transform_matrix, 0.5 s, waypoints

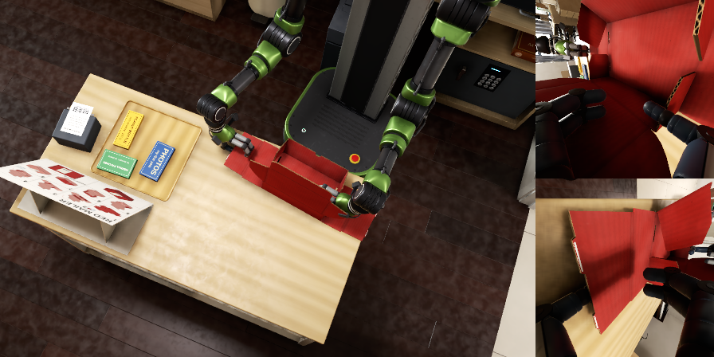R 570 -178 801, 4 77 -64, -10 64 76, 45, tips 0 -32 130, 12 30 130, -12 30 130. L 597 126 867, 7 -80 -60, 4 60 -80, 45, tips 0 32 130, 12 -30 130, -12 -30 130. Base. Camera 1128 228 2548, -28 -16 -95, -52 85 1
right matrix: -0.994 -0.103 0.041 0.570 -0.035 0.641 0.767 -0.178 -0.105 0.760 -0.641 0.801; gripper: 0.045; thumb: 0.000 -0.032 0.130; index: 0.012 0.030 0.130; middle: -0.012 0.030 0.130
left matrix: -0.997 0.035 0.075 0.597 -0.038 0.602 -0.798 0.126 -0.073 -0.798 -0.598 0.867; gripper: 0.045; thumb: 0.000 0.032 0.130; index: 0.012 -0.030 0.130; middle: -0.012 -0.030 0.130
base: 0.000 0.000 0.000

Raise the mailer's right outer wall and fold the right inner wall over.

right matrix: -0.994 -0.101 0.043 0.571 -0.028 0.605 0.796 -0.147 -0.107 0.790 -0.604 0.872; thumb: 0.000 -0.032 0.129; index: 0.012 0.031 0.131; middle: -0.012 0.031 0.131
left matrix: -0.992 -0.118 -0.041 0.600 -0.034 0.571 -0.821 0.114 0.121 -0.813 -0.570 0.857; gripper: 0.061; thumb: 0.000 0.053 0.133; index: 0.012 -0.031 0.130; middle: -0.012 -0.031 0.130
